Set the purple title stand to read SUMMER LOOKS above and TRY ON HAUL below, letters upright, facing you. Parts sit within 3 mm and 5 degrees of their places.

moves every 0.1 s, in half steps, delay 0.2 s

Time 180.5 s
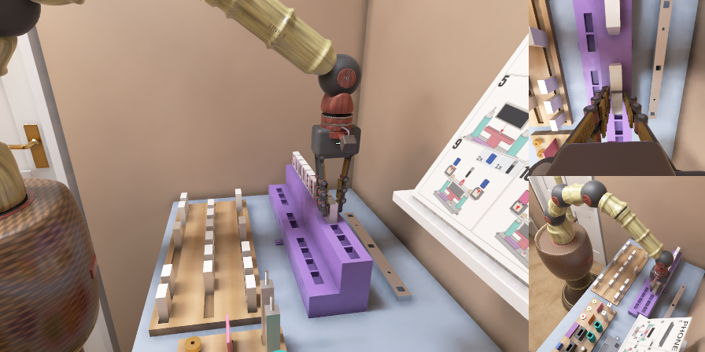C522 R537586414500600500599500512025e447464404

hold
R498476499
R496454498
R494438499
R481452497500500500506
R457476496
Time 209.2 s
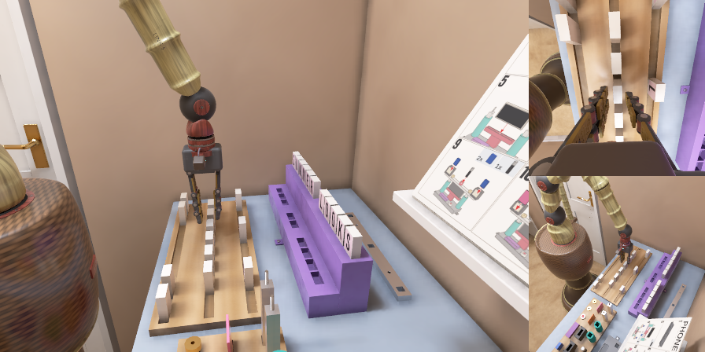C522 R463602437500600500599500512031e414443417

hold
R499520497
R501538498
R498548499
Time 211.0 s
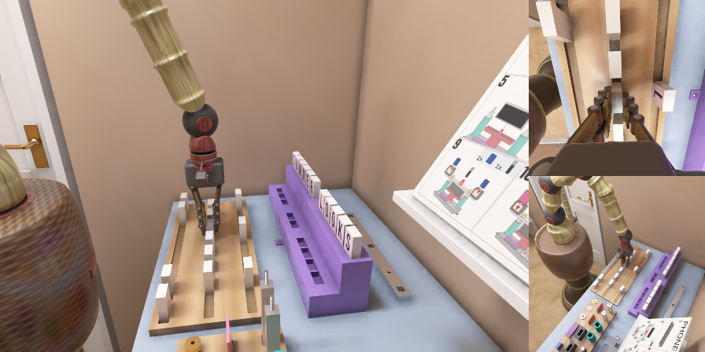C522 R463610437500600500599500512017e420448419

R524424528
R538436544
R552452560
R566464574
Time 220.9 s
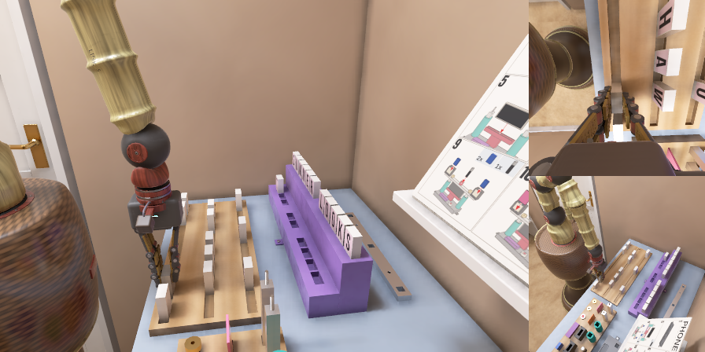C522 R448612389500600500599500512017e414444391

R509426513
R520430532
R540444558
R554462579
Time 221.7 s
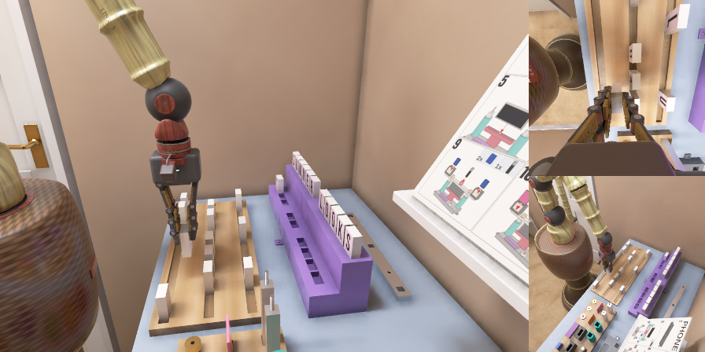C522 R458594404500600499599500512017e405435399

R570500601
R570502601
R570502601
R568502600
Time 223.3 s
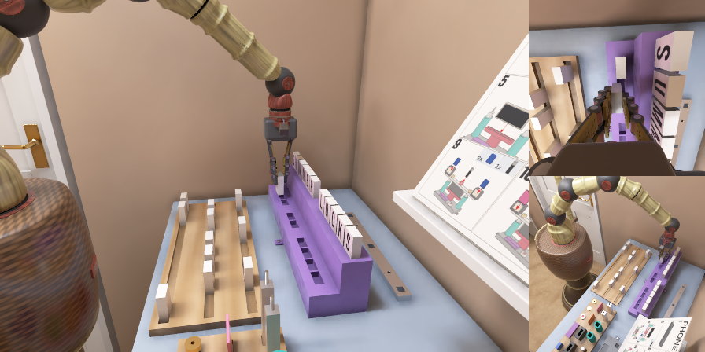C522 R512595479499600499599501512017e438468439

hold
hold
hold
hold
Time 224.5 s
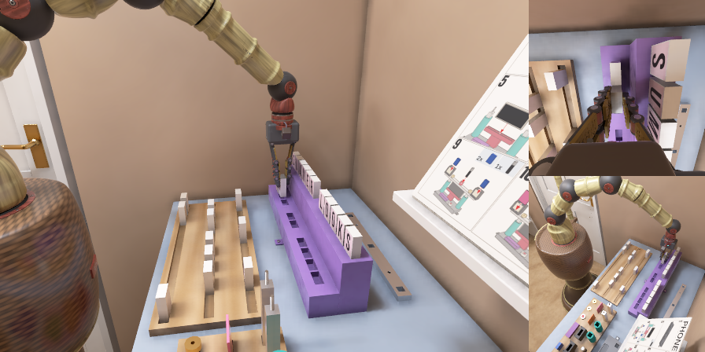C522 R514598482500600500599500512017e439470439

R498512499
R496514498
R497516496
R499516497
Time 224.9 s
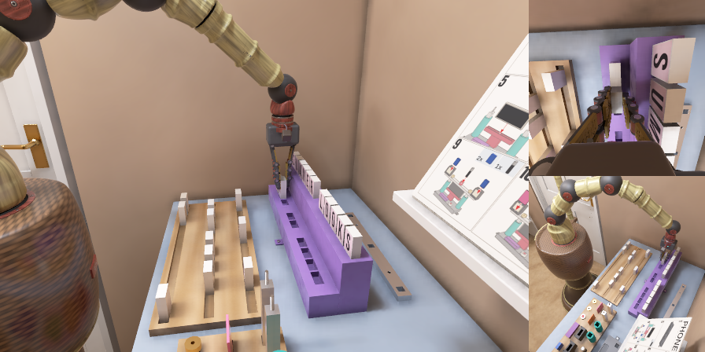C522 R514600482500600500599500512017e439471440

R499514497
hold
hold
hold
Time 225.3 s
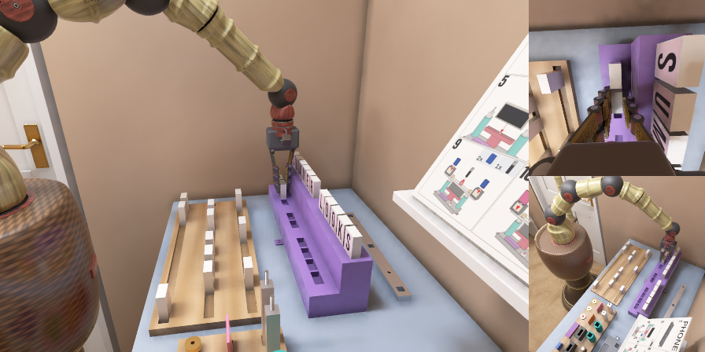C522 R514603482500600500599500512017e440473440

R497502496500500500510
R497502496500500500505
hold
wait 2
R498498499
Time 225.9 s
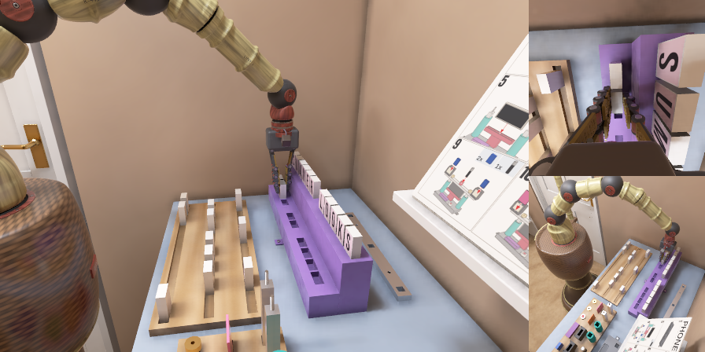C522 R514604482500600500599500512022e440473440

hold
hold
hold
R499476497
R499448497
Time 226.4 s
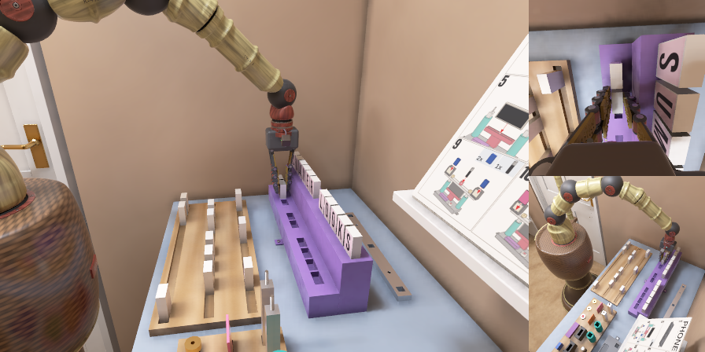C522 R514604482500600500599500512022e440473440

R498424499
R490426497500500500509
R468444497
R439466496
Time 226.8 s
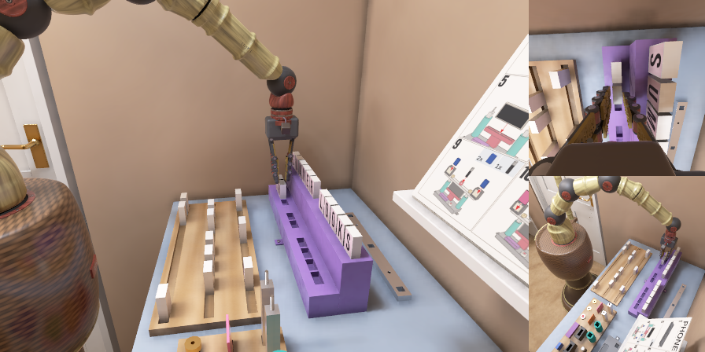C522 R513593482501600500599499512022e437468439

R407490493
R393500495
R385510493
R385514493
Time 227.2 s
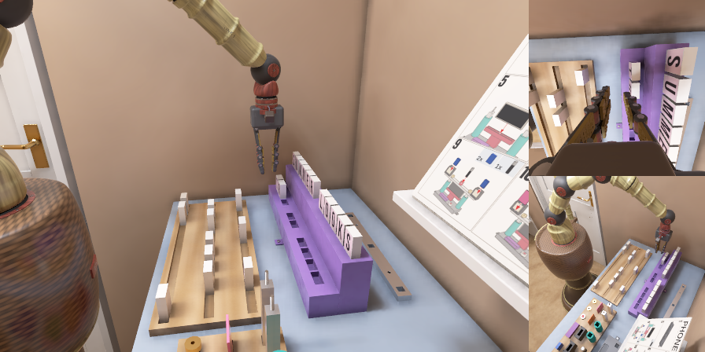C522 R500587481501600500599499512027e429457437

R385518493
R385518493
R384518495
R385520493
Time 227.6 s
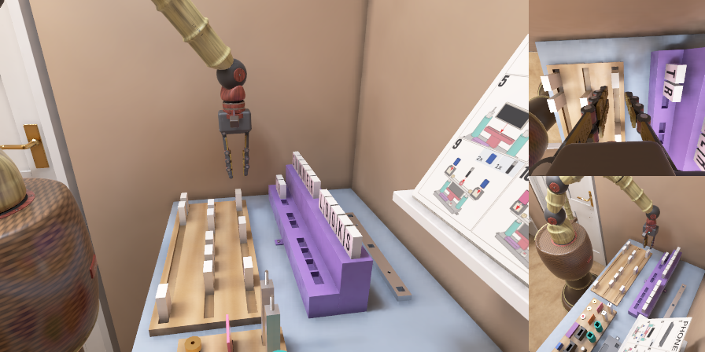C522 R477590481501600500599499512031e417449436

R386522494
R389526493
R394530493
R404532494
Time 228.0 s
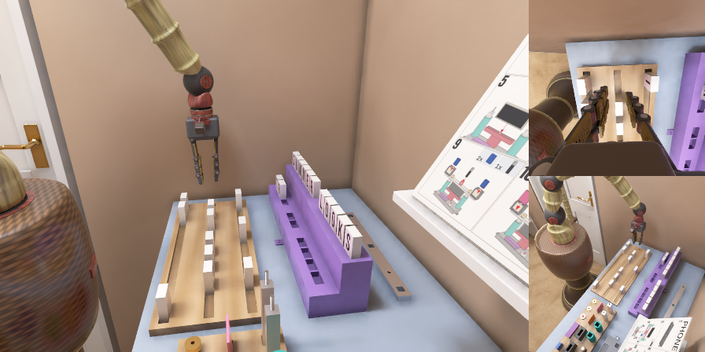C522 R457593480501600500599499512031e406444436

R430532496
R459530497
R483518498
hold
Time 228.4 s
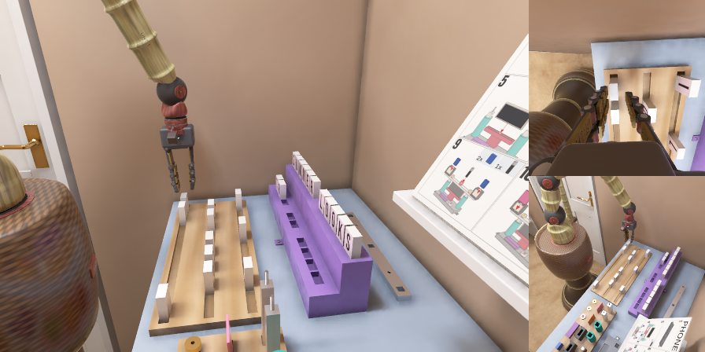C522 R438600480501600500599499512031e399443438

R499500497
hold
hold
R501520498
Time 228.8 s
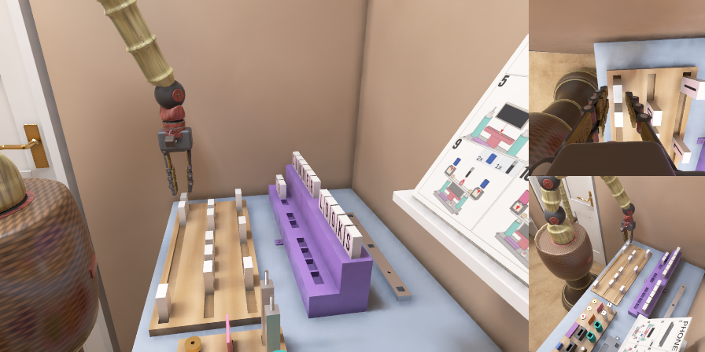C522 R436602480500600500599500512031e399444439

R501538498
R499548497
R501540498500500500481
R499526497
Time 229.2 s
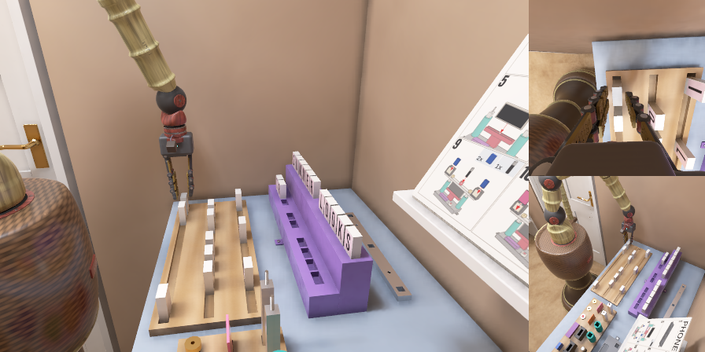C522 R437605480500600500599500512031e401446441

R499516497
hold
hold
hold
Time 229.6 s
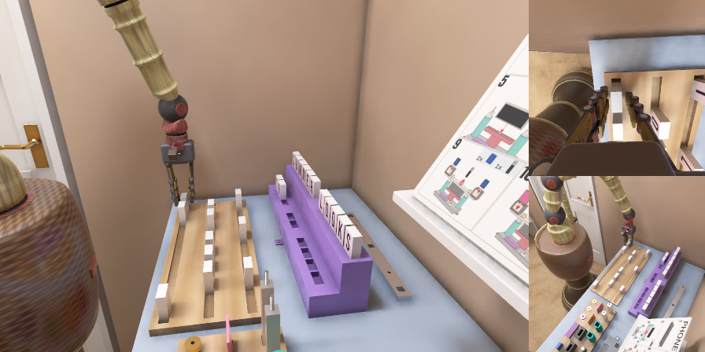C522 R437611480500600500599500512030e404450444

hold
hold
hold
hold
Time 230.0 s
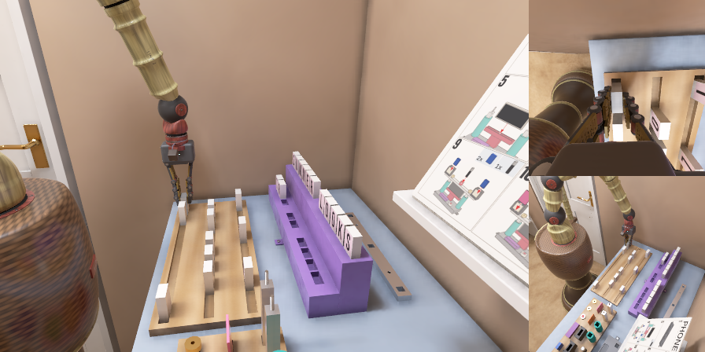C522 R437611480500600500599500512017e404450444

R499476497
R504452497
R522434496
R545436491
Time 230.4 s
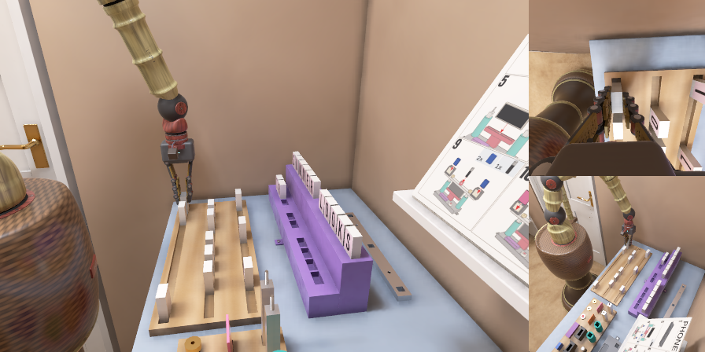C522 R437609480500600500599500512017e403450443

R574440491
R593448489
R606456486
R610462486
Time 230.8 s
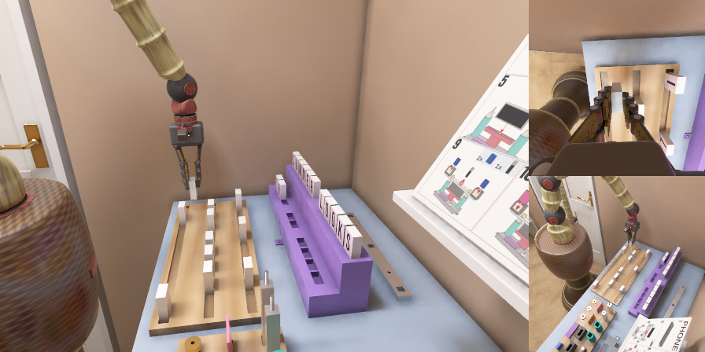C522 R448596478500600500599500512017e402443437

R613468485
R613472485
R613474485
R613476485
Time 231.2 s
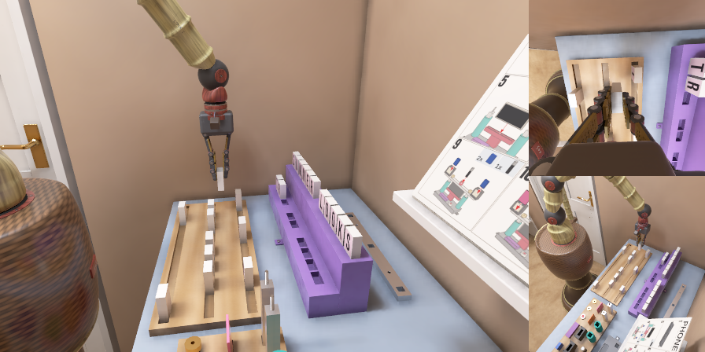C522 R470589476499600500599501512017e410444433

R615476486
R613480485
R613484485
R607490484
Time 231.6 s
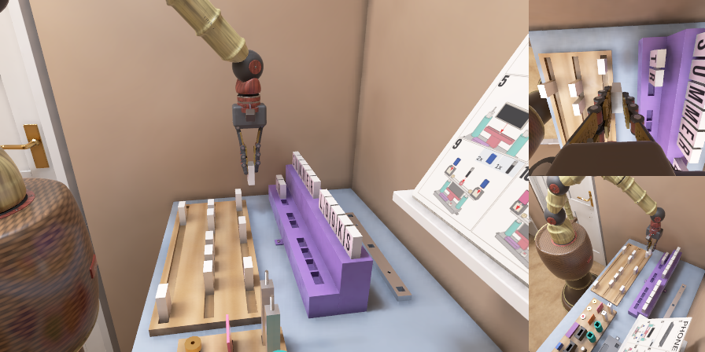C522 R493584473499600500599501512017e421449432

R587506488502500496500
R558526491
R527556496
R508576497
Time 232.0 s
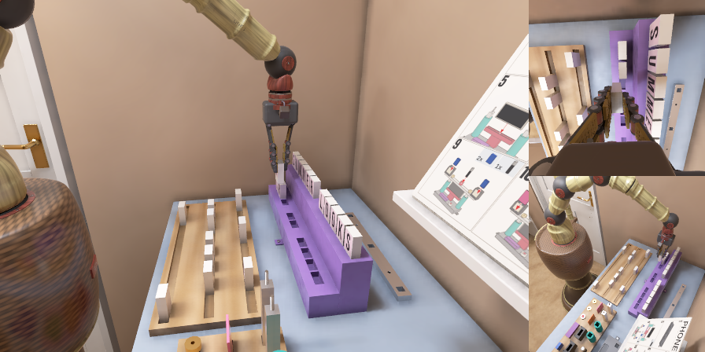C522 R513583471500600500599500512017e433457431

R496576498
R496554498
R498526499
hold
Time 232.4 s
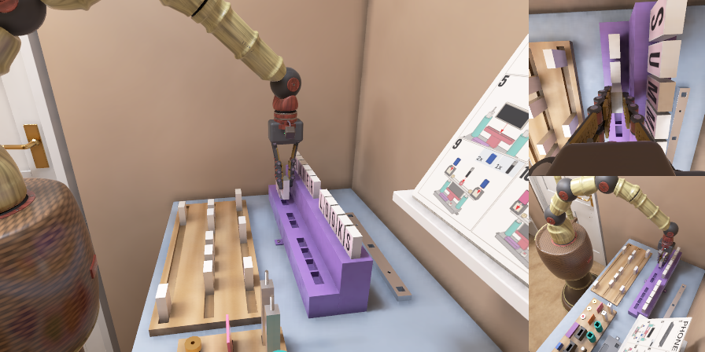C522 R515596471500600500599500512017e438465433

hold
hold
R496504498498500499500
R498508499
R498512499
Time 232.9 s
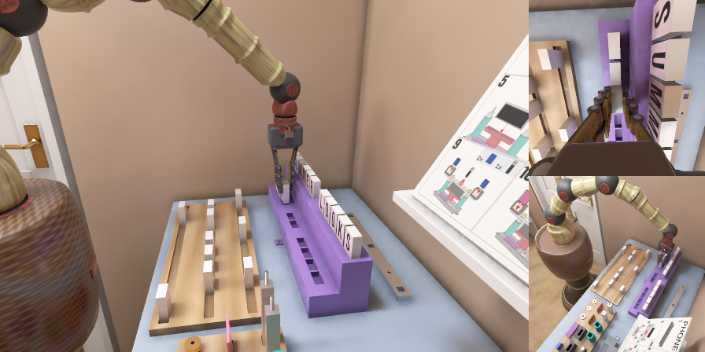C522 R515598471501600500599499512017e439467434

R499512497
R497514496
R497514496
R499516497
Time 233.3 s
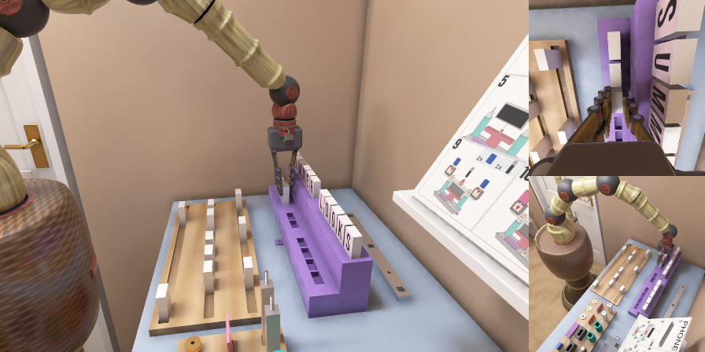C522 R515601471501600499599499512017e439468434

R499514497
hold
hold
hold
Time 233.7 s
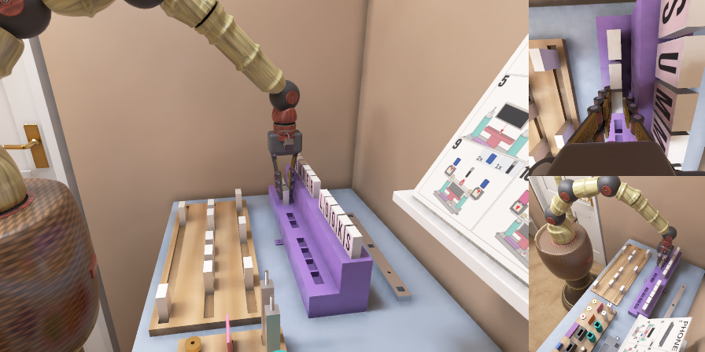C522 R515603471501600499599499512017e440470435

hold
R497502496500500500510
R496502498500500500505
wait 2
R499500497
hold
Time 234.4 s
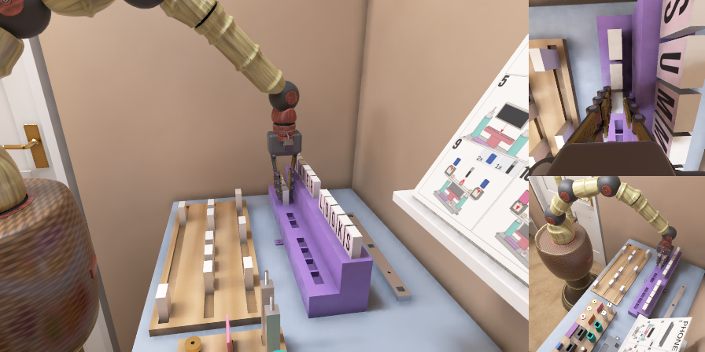C522 R515604471501600499599499512020e440470435

hold
hold
hold
R498472499
R498446499
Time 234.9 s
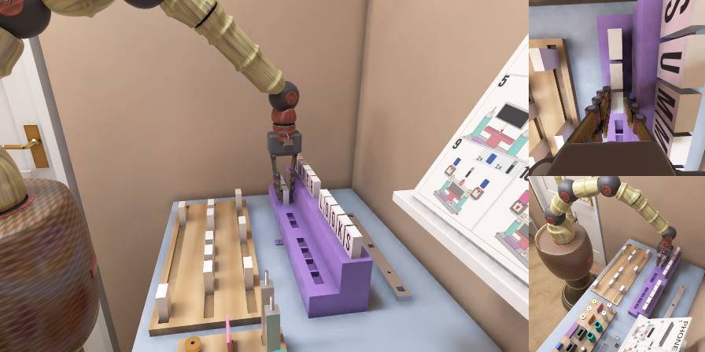C522 R515604471501600499599499512022e440470435

R498422499
R488428496499500502509
R464446495
R432472493
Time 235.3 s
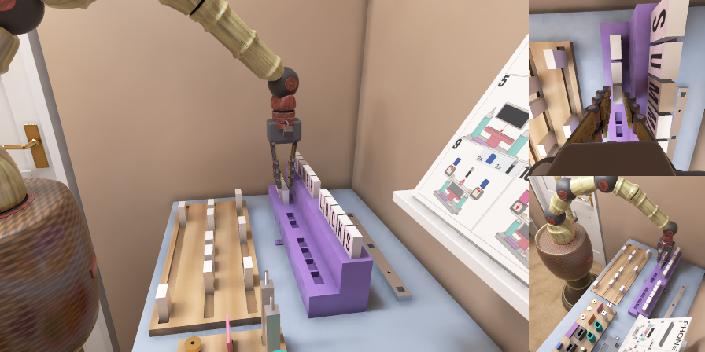C522 R515593471501600500599499512022e437465433

R404496490
R389510489502500501500
R384520490
R384524490
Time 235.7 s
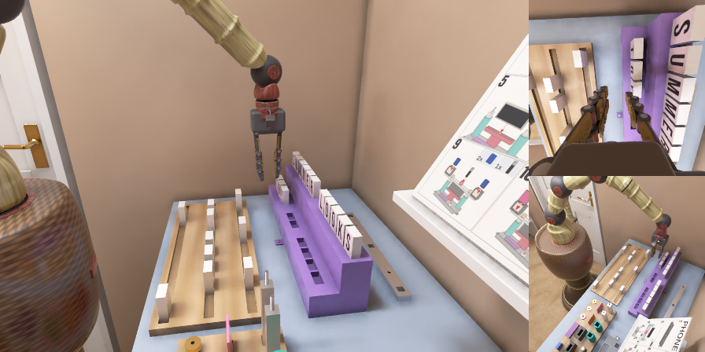C522 R503588470501600499599499512031e429455431

R386528491
R386532490
R394536489
R404538490
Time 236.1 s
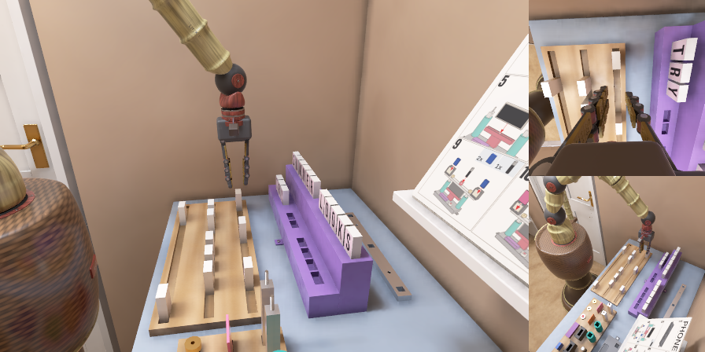C522 R478593469501600500599499512031e418448431

R432538493
R460534495
R486520497501500503500
hold
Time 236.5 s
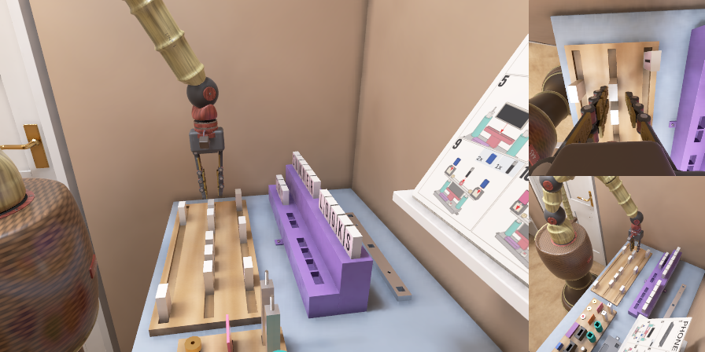C522 R461600467501600500599499512031e411446432

hold
hold
hold
R497520496
R497538496
